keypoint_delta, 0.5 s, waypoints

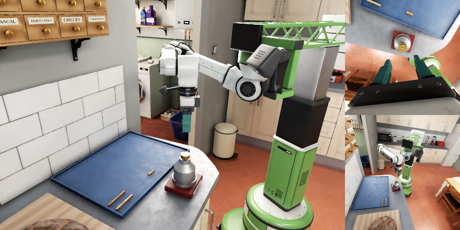R 56 400 831, 0 100 0, 2 0 100, 60. Base. Camera 689, 0 40 92, 100 -1 0

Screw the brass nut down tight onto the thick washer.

done
